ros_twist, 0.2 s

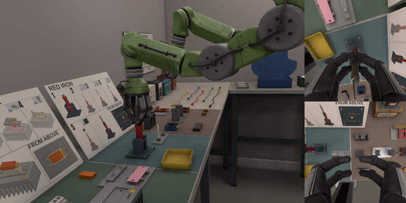R 513 -199 237, 30 0 -95, 0 -100 0, 17, tips 18 -17 131, 18 16 130, -18 16 130, -18 -16 130. L 561 55 129, 0 0 -100, 95 -30 0, 0, tips 19 5 146, 18 -7 146, -18 -7 146, -18 5 146. Base. Camera 211 882 382, 33 -92 -21, -95 -32 -6

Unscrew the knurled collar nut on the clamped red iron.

right_twist: {linear: {x: 0.000, y: 0.000, z: 0.000}, angular: {x: 0.00, y: 0.00, z: 0.00}}
right_gripper: {position: 0.017}
right_thumb: {thumb_x: 0.000, thumb_y: 0.000, thumb_z: 0.000}
right_index: {index_x: 0.000, index_y: 0.000, index_z: 0.000}
right_middle: {middle_x: 0.000, middle_y: 0.000, middle_z: 0.000}
right_ring: {ring_x: 0.000, ring_y: 0.000, ring_z: 0.000}
left_twist: {linear: {x: -0.001, y: -0.004, z: 0.000}, angular: {x: 0.00, y: -0.01, z: 2.09}}
left_gripper: {position: 0.000}
left_thumb: {thumb_x: 0.000, thumb_y: 0.000, thumb_z: 0.000}
left_index: {index_x: 0.000, index_y: 0.000, index_z: 0.000}
left_middle: {middle_x: 0.000, middle_y: 0.000, middle_z: 0.000}
left_ring: {ring_x: 0.000, ring_y: 0.000, ring_z: 0.000}
cmd_vel: {linear: {x: 0.000, y: 0.000}, angular: {z: 0.00}}
